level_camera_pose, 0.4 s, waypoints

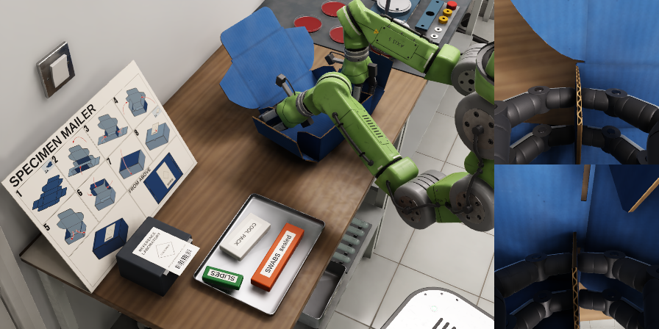R 298 1101 1271, 14 98 -12, 58 1 82, 0, tips 18 -7 129, 18 7 130, -18 7 131, -18 -7 131. L 65 1079 1189, -50 73 47, 68 -1 73, 0, tips 18 7 130, 18 -7 130, -18 -7 130, -18 7 130. Base. Camera 1129, 0 72 69, 100 0 0
R574775568514598488558501582000t500500500i500500500m500500500r500500500 L516770547450573547568499573000t500500500i500500500m500500500r500500500 B500500500

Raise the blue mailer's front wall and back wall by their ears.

R574776568515598488558501581000t500512492i500480487m500479484r500520484 L518771547450573547568500574000t500491493i500517488m500517490r500483490
